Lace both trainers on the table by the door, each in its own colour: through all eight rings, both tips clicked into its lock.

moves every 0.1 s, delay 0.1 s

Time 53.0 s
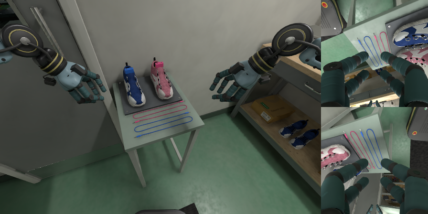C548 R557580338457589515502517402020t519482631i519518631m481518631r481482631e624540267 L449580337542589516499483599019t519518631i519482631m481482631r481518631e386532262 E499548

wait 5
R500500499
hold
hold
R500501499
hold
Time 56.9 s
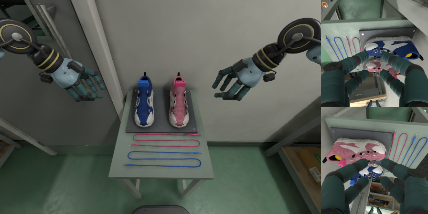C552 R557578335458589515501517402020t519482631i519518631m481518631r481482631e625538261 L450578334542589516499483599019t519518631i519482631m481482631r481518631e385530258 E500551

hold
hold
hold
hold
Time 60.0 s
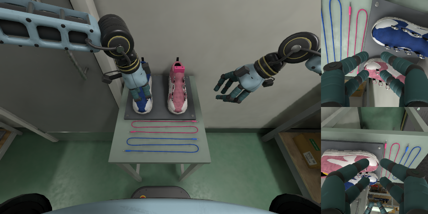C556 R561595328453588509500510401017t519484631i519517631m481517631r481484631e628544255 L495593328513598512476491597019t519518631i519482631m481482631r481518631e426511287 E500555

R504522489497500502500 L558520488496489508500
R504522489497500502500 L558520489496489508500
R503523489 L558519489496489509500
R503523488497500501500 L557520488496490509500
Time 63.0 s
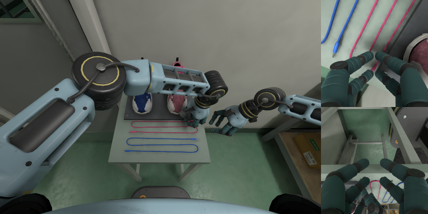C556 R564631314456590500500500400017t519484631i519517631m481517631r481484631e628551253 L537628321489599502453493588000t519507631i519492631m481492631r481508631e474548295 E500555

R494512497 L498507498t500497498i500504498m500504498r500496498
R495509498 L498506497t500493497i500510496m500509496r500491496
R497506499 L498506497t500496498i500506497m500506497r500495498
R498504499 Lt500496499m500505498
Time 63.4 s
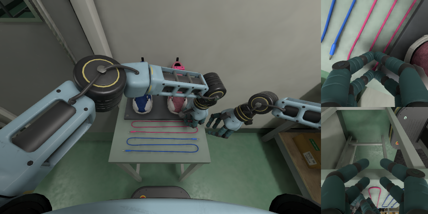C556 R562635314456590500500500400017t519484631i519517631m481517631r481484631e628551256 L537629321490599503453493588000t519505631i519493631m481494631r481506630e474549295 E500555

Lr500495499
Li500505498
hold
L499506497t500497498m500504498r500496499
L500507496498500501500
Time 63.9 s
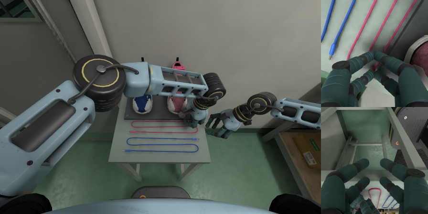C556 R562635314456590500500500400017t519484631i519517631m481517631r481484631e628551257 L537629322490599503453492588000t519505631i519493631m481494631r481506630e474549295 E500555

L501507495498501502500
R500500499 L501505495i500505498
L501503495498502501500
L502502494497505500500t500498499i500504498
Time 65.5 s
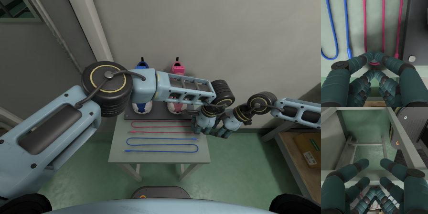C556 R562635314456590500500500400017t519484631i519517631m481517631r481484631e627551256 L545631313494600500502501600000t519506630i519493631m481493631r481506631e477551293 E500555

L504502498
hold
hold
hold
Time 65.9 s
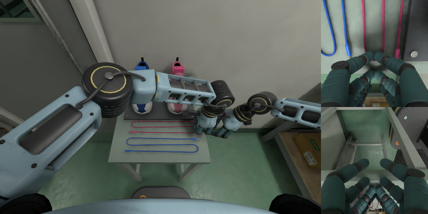C556 R562635314456590500500500400017t519484631i519517631m481517631r481484631e627551256 L547631313498600499503501600000t519506630i519493631m481493631r481506631e477552293 E500555

hold
R499500497 L498498498i500504498m500504498r500496498
R499500496 L497496498
L495494498
L492494498500499502500
L490497499501499503500
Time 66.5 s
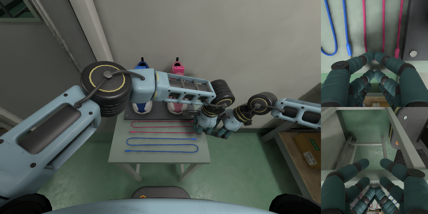C556 R562635313456590500500500400017t519484631i519517631m481517631r481484631e628551256 L546630313498600499502501600000t519506630i519493630m481493631r481506630e476551294 E500555

L490501499501499503500
L492504498
L495504498
L497503498
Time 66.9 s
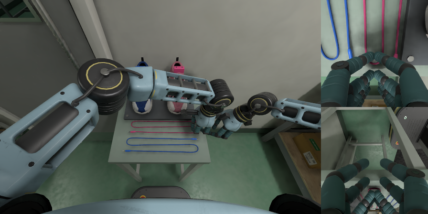C556 R562635313456590500500500400017t519484631i519517631m481517631r481484631e628551256 L544630313495600500501500600000t519506630i519493630m481493631r481506630e475550294 E500555

hold
Lr500497498
hold
Lr500497499
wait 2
L498500498
L496500498
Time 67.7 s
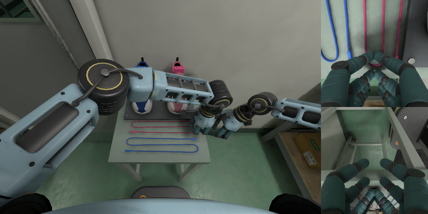C556 R562635313456590500500500400017t519484631i519517631m481517631r481484631e628551256 L543630313494600500501500600000t519506630i519493630m481493631r481507630e475551294 E500555

hold
hold
hold
hold
L499493498t500499500i500503499m500502499r500498499
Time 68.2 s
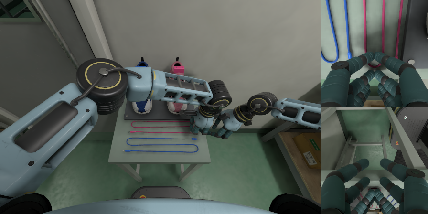C556 R562635313456590500500500400017t519484631i519517631m481517631r481484631e628551256 L543630313494600500501500600000t519506630i519493630m481493631r481507630e474550295 E500555

L499486498t500504500i500497500m500497500r500503500
L498480498t500511500i500490500m500490500r500510500
L498480498t500513501i500487501m500487501r500513501
L498486498t500510501i500490501m500490501
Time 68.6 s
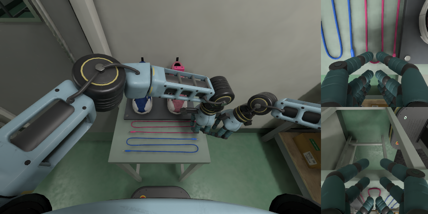C556 R562635313456590500500500400017t519484631i519517631m481517631r481484631e628551256 L543625313495600500501500600008t519513631i519488630m481489631r481511630e474548295 E500555

Lr500506500
Lt500501500m500498500r500502500
hold
Li500501500r500499500
R500499498 Lt500499500
R502491498500500501500 L500499498m500501500
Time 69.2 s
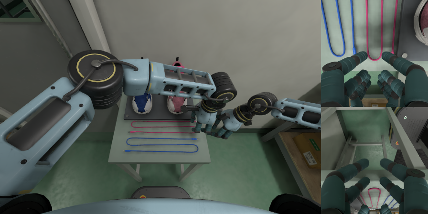C556 R562635313456590500500500400017t519484631i519517631m481517631r481484631e628551256 L543623313494600500501500600022t519519631i519481631m481481631r481519631e473546295 E500555

R503481498500500503500 L503499498500500501500
R506470498500500505500 L504498498
R507463498500500507500 L505498498
R507464498500500507500 L505497498
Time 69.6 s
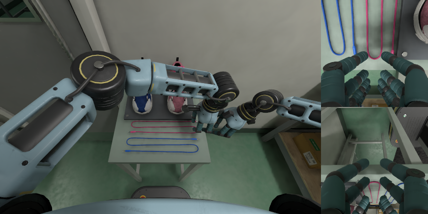C556 R563628313453588500500500400017t519484631i519517631m481517631r481484631e629550250 L544622313494600500501500600020t519518631i519482631m481482631r481518631e475547294 E500555

R505470498500500506500 L504498498
R503481498
hold
L499500499
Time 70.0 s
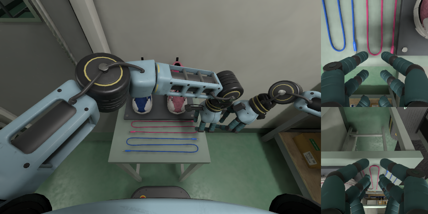C556 R565618313447585500500500400017t519484631i519517631m481517631r481484631e630550246 L546622313493600500501500600020t519518631i519482631m481482631r481518631e477547293 E500555

hold
hold
R499500503 L489500502501495501500
R499500507 L480500505502490501500
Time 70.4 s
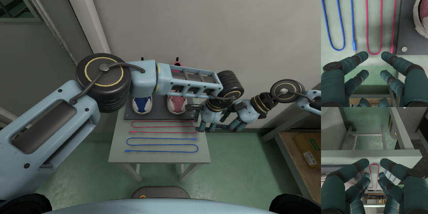C556 R565618313447585500500500400017t519484631i519517631m481517631r481484631e630550246 L546622313493600500501500600020t519518631i519482631m481482631r481518631e477547294 E500555

R499500511 L473500508502487502500
R499500511 L473500509502487502500
R499500507 L481500506502491502500
L490499502501495501500
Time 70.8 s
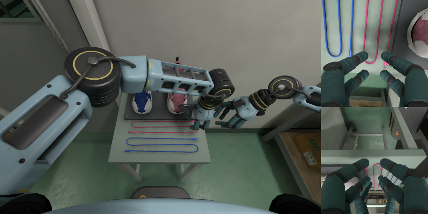C556 R565618317447585500500500400017t519484631i519517631m481517631r481484631e630549250 L538622317491600501487497599020t519518631i519482631m481482631r481518631e470544296 E500555

hold
hold
hold
L495500498500495500500
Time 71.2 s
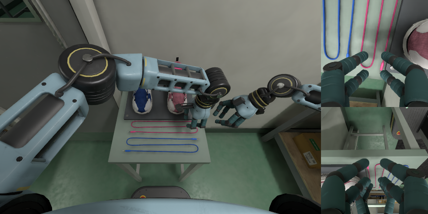C556 R565618318447585500500500400017t519484631i519517631m481517631r481484631e629549250 L537621317491600502484497599020t519518631i519482631m481482631r481518631e470544296 E500555

R499501497 L491499498500490500500
L486498497500484500500
R499500496 L484497497500480500500
L482497497500478499500
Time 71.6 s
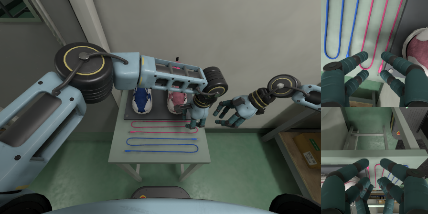C556 R565618317447585500500500400017t519484631i519517631m481517631r481484631e630549249 L534621317490600500471497596020t519518631i519482631m481482631r481518631e466543298 E500555

R499500497 L482496497500477499500
R499500497 L482496497500477500500
R499500496 L482496497500477500500
L482497497500477500500
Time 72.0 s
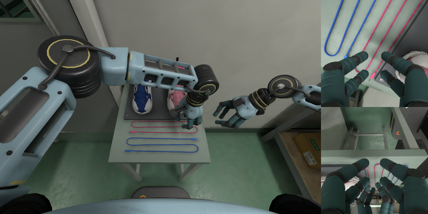C556 R565618317447585500500500400017t519484631i519517631m481517631r481484631e630549249 L528619316491600498446497584020t519518631i519482631m481482631r481518631e460541299 E500555

R499500496 L482497497500477500500
L481496498500476500500
R500501496 L481496498500477500500
L482496497500477500500
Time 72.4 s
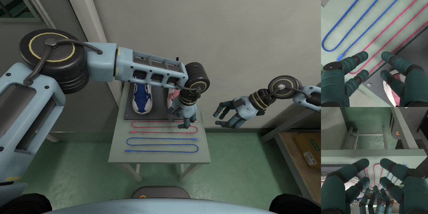C556 R565618316447585500500500400017t519484631i519517631m481517631r481484631e630549248 L522618316493600496424497565020t519518631i519482631m481482631r481518631e454538300 E500555

L482497497500477500500
R499500497 L482497497500477500500
R499500496 L482497497500477500500
L482496497500477499500
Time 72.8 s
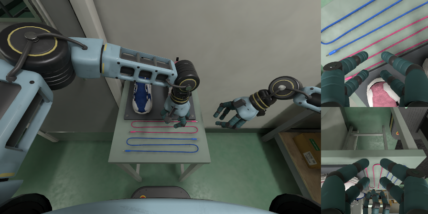C556 R565618316447585500500500400017t519484631i519517631m481517631r481484631e630549248 L517617316494600495411497545020t519518631i519482631m481482631r481518631e449537300 E500555

L482496497500477499500
R499500497 L482496498500477500500
R499500496 L482497498500477500500
L482497497500477500500
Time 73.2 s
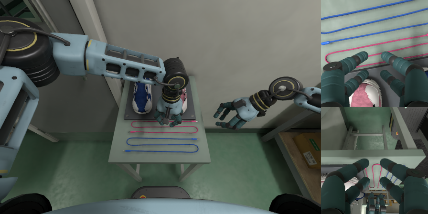C556 R565618315447585500500500400017t519484631i519517631m481517631r481484631e630549248 L511615315497600493402498518020t519518631i519482631m481482631r481518631e442534300 E500555

L483497496500477500500e496478494
R499500497 L482497496499477500500e513451485
R499500496 L482496497500477500500e525439478
L482495499500476500500e528446475
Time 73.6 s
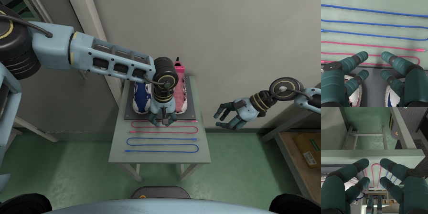C556 R565618315447585500500500400017t519484631i519517631m481517631r481484631e631550247 L506614314499600492400498490020t519518631i519482631m481482631r481518631e440525297 E500555

R500500496 L481495499501476499500e526460476
L481495499500476499500e522471479
R499500497 L481496498500477500500e519479482
L483496498500478500500e516486487
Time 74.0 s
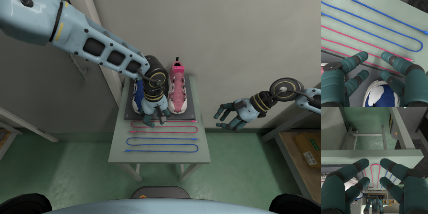C556 R565618314447585500500500400017t519484631i519517631m481517631r481484631e630550247 L498612314502600493409499459020t519518631i519482631m481482631r481518631e450503285 E500555

R499501496 L489497498500485500500e510494494
L494498498
hold
hold
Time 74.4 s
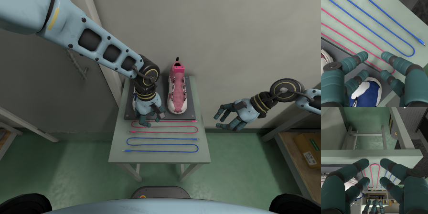C556 R565618314447585500500500400017t519484631i519517631m481517631r481484631e630550246 L495611314503600493417499444020t519518631i519482631m481482631r481518631e453500281 E500555

L499501499500500500500
hold
L500500498t500494500i500505500m500506500r500495500
L503500498500505500500
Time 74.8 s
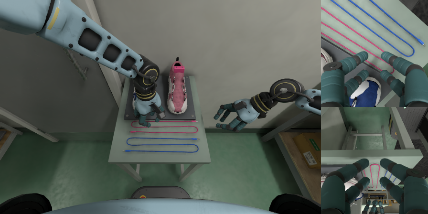C556 R565618313447585500500500400017t519484631i519517631m481517631r481484631e631550246 L495612314503600493417499444019t519517632i519483631m481483631r481518631e453500281 E500555

L507501498501510501500t500494500i500505500m500506500
L511501498501515502500t500494500i500506500m500506500r500495500
L514501497501519503500t500494500i500505500m500506500r500495500
L516501497501521503500t500494500i500506500m500506500
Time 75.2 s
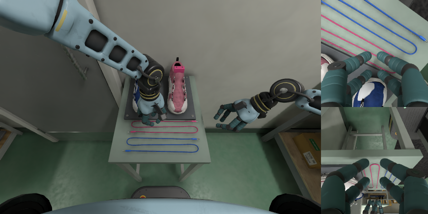C556 R565618313447585500500500400017t519484631i519517631m481517631r481484631e631550246 L498612314501600493411497455006t519510632i519488631m481489631r481513631e454501281 E500555

L516501498502522503500t500495500i500506500m500506500r500495500
L516501498502523503500i500505500r500495500
L516502497502523503500r500495500
L516502497502523503500t500496498i500504498m500504498r500498499
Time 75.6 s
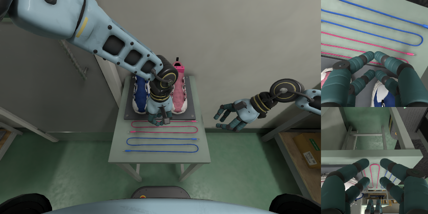C556 R565618313447585500500500400017t519484631i519517631m481517631r481484631e631550246 L504612314494600496401494484000t519506632i519493632m481494632r481508632e461503282 E500555

L516501497501522503500i500506497m500505497r500497498
L517501498501522503500m500505498r500497498e508518512
L516501497501522503500t500495498i500507497m500506498r500495498e504521515
L516501498502522502500i500507497m500506498r500494498e502522516
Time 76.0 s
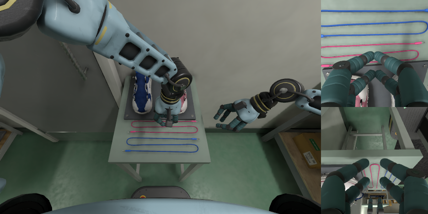C556 R565618314447585500500500400017t519484631i519517631m481517631r481484631e630550246 L510612313489599499401489511000t519505632i519493632m481495631r481508631e464507284 E500555

L516501498502522502500e502523516
L516501497502523503500e503523515
L516502497502523503500t500496498i500506497r500495498e503524515
L516502497502523503500t500497498e504524514
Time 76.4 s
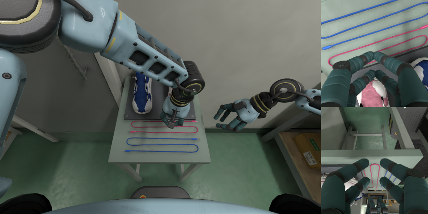C556 R565618313447585500500500400017t519484631i519517631m481517631r481484631e630550246 L516613313486599505409485538000t519505631i519493632m481495632r481508631e465512287 E500555

L516502498501522503500m500505497e504525513
L515502498501522503500e504525512
L515502498502522503500e504525511
R499504500500500499500 L515503498502522503500e505527511
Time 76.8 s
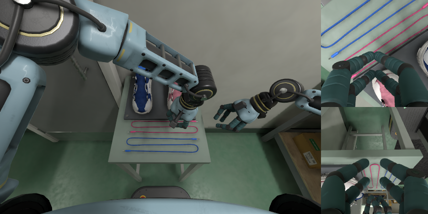C556 R565618313447585500500500400017t519484631i519517631m481517631r481484631e630550246 L522613313484598510423481561000t519506631i519493631m481495631r481508631e466518290 E500555

R499508502500500498500 L515504500502522502500i500505498e505526510
R499514503500500496500 L515505501501522503500r500496498e505529510
R499517505500500495500 L514506503501523503500t500497499e506529509
R498519505500500495500 L514508503502523503500m500505498e506530508
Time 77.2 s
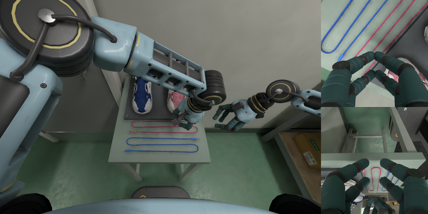C556 R565622315450587500500500400017t519484631i519517631m481517631r481484631e630550249 L527614314484597516443478579000t519506631i519493631m481495631r481508631e468525293 E500555

R498520505500500495500 L514509504502522502500e507528506
R498519504501500495500 L513510505502522502500t500497498i500504498e508525504
R497517503501500496500 L513511506502522503500e508525503
R496514502 L513513507502523503500t500498498e508528503
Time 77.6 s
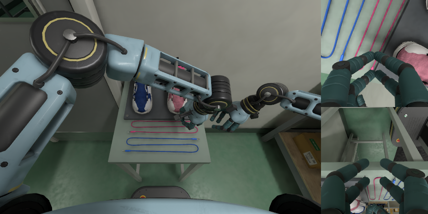C556 R565628317455589500500500400017t519484631i519517631m481517631r481484631e628551254 L533618317486597522467475591000t519506631i519493631m481495631r481508631e471532294 E500555

R495512500500500498500 L513514507502522503500t500498499m500504498e506531503
R495510499 L509516506501517502500e503531503
R495508499 L505517504501511501500e504527502
R495508498 L502517503e502523501
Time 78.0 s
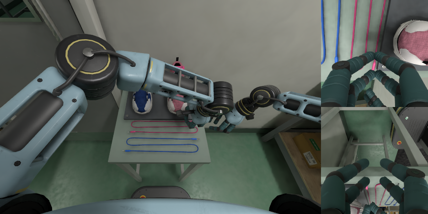C556 R563632318456590500500500400017t519484631i519517631m481517631r481484631e627551257 L537623319488596525488473596000t519506631i519493631m481495631r481508631e472541295 E500555

R496507498 L500515502r500497498e501521501
R496507498 L499513501e500520501
R497505498 L499511500e500517500
R497504498 L499507500e502512500
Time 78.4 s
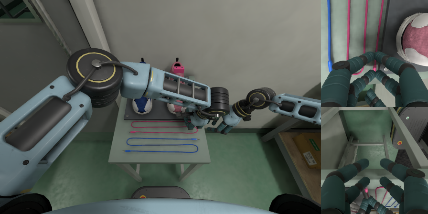C556 R562635318456590500500500400017t519484631i519517631m481517631r481484631e626552259 L537628321488596526490473596000t519506631i519493631m481495631r481508630e472547295 E500555

Le501510499
hold
L498500498
hold
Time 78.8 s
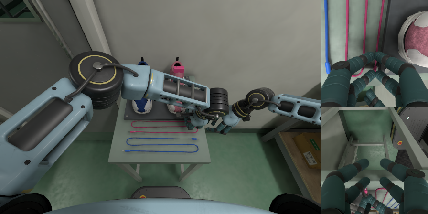C556 R562635318456590500500500400017t519484631i519517631m481517631r481484631e626552259 L537628321488596526490473596000t519506631i519493631m481495631r481508630e472547296 E500555

L498501498t500498499
L498503498500501500500i500503498
L497506497
L497506497
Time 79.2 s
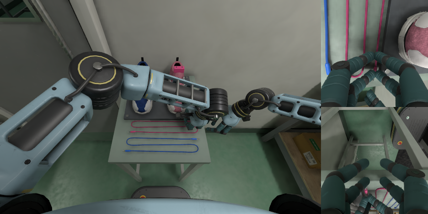C556 R562635318456590500500500400017t519484631i519517631m481517631r481484631e626552259 L537629321488596526490473596000t519506631i519493631m481495631r481508630e472547296 E500555

L498505497
L498503498
hold
L499501497500501500500
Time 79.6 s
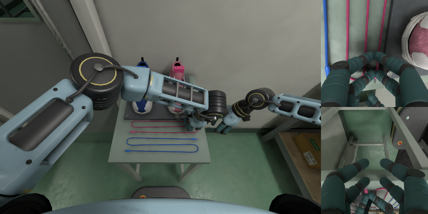C556 R562635318456590500500500400017t519484631i519517631m481517631r481484631e626552259 L537631320488596526491473596000t519506631i519493630m481495631r481508630e472548296 E500555

L499501495499501499500m500503498
L500501492498502499500r500497499
L500501490498502499500i500503499
L501502491496503500500t500497499
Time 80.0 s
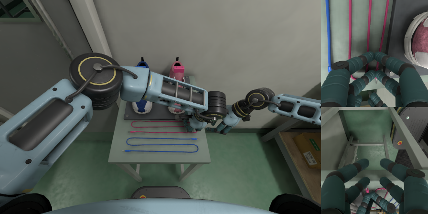C556 R562635318456590500500500400017t519484631i519517631m481517631r481484631e626552259 L537631319490596525492474596000t519506631i519493630m481495630r481508630e472548296 E500555

L502502492493504500500m500503499
L504502497490505499500i500504499m500504499
L505502500488505498500t500497499r500496499
L505502502488505498500t500496499i500505499
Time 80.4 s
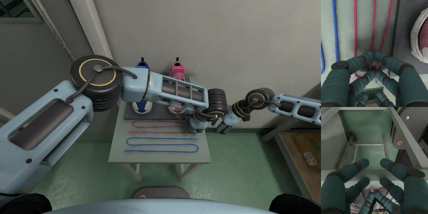C556 R562635318456590500500500400017t519484631i519517631m481517631r481484631e626552259 L539631317492598516497484599000t519506631i519493631m481495631r481508630e472550296 E500555

L504502502490504499500r500496499
L502501501494503499500t500496499m500505498
Lt500496499i500506498r500496499
hold
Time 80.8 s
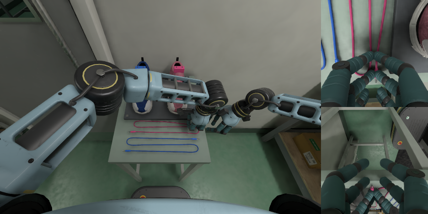C556 R562635318456590500500500400017t519484631i519517631m481517631r481484631e626552259 L540631318493600507501493600000t519505631i519493631m481495631r481508630e472553295 E500555

hold
Lt500497499
hold
hold
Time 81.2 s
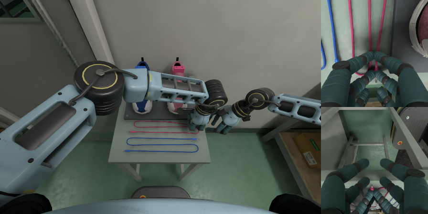C556 R562635318456590500500500400017t519484631i519517631m481517631r481484631e626552259 L540631318494600507501493600000t519505631i519493632m481495631r481508630e472553296 E500555

L500501497499500500500i500505498m500504499
L503501497498500499500
L506501496498499498500t500497498
L508501496497499498500t500496498m500504498
L509501497497500497500r500498499
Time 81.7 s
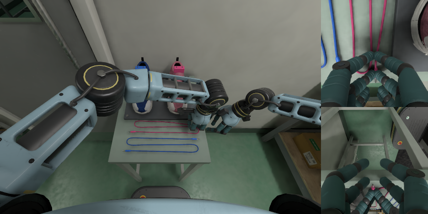C556 R562635318456590500500500400017t519484631i519517631m481517631r481484631e626552259 L542631318495600505500495600000t519505631i519493632m481496631r481507630e473554295 E500555

L509502499498500497500t500497499m500503498
L507501499
L506501499499500498500i500504498m500501499r500499500
L504501499i500505498m500502499
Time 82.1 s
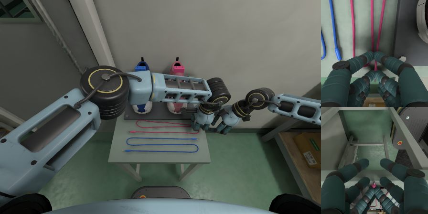C556 R562635318456590500500500400017t519484631i519517631m481517631r481484631e626552259 L545631318498600502500498600000t519506631i519493632m481497630r481507630e475555294 E500555

L503501499500500499500t500496499r500498500
hold
Lm500503499
Lt500496498i500506498r500497499
